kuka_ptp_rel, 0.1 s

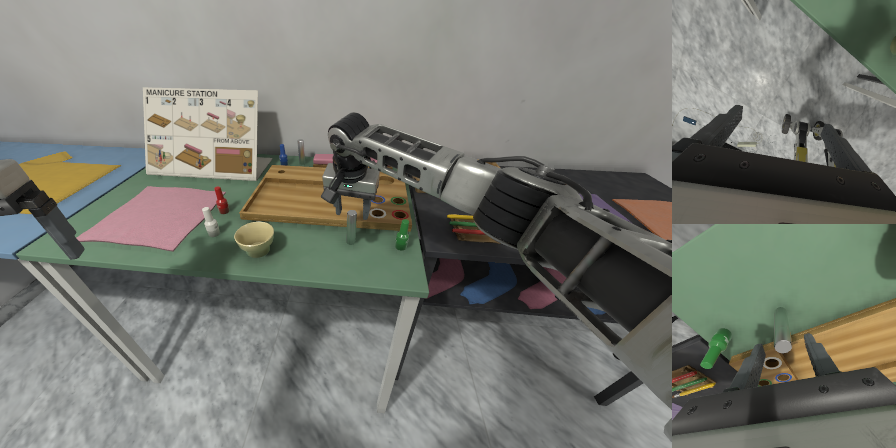R joints 79 19 -74 55 -119 87 -116, 629 -182 877, 22 -13 -97, 50 87 0, 55. L joints 107 57 -97 91 99 -98 33, 469 323 997, 0 0 -100, 0 -100 0, 110. Torso joints 361. Base. Head -14 38. Camera 124 -20 1247, 77 -19 -61, -24 -97 0

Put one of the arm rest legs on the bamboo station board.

R: PTP_REL {A1 -0.69, A2 -0.28, A3 -0.30, A4 -0.61, A5 -0.27, A6 -0.97, A7 -0.03}
